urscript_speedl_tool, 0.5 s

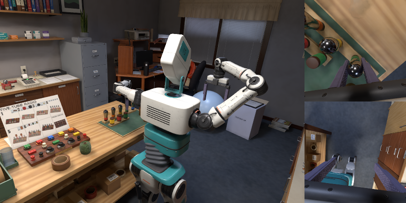R 435 478 1245, 0 100 0, 76 0 -64, 128. L -207 813 1820, 0 100 0, -22 0 98, 40. Base. Camera 884, 2 37 93, 100 -5 0

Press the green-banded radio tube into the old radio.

speedl(in_tool([0.000, 0.000, 0.000, 0.00, 0.00, 0.00]), a=5) # right
rq_move(0) # right
speedl(in_tool([0.000, 0.001, -0.077, 0.00, 0.00, 0.00]), a=5) # left
rq_move(194) # left
set_base([0.000, 0.000, 0.000])
